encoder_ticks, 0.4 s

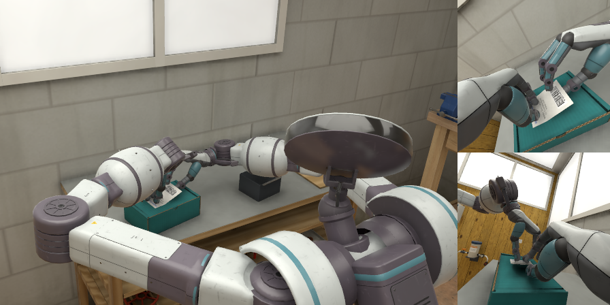R joints 113 29 -90 60 -3 61 99, 868 26 935, -21 77 -61, 23 64 73, 23, tips 22 34 154, 30 77 154, 6 77 154. L joints 127 40 -94 102 55 -74 79, 845 105 918, 4 -6 -100, -98 -17 -3, 11, tips 20 -42 153, 30 -74 154, 6 -73 154. Torso joints 328. Base. Camera -423 693 1784, 73 -51 -45, -55 -83 5
3335,2378,1024,2727,2011,2737,3174,23,22,34,154,30,77,154,6,77,154,3490,2502,981,3208,2669,1205,2948,11,20,-42,153,30,-74,154,6,-73,154,328,0,0,2048

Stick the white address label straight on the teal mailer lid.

3335,2389,1027,2704,2009,2770,3175,20,21,37,153,30,77,154,6,77,154,3483,2503,978,3206,2666,1213,2949,2,22,-51,150,30,-68,152,6,-71,153,328,0,0,2048
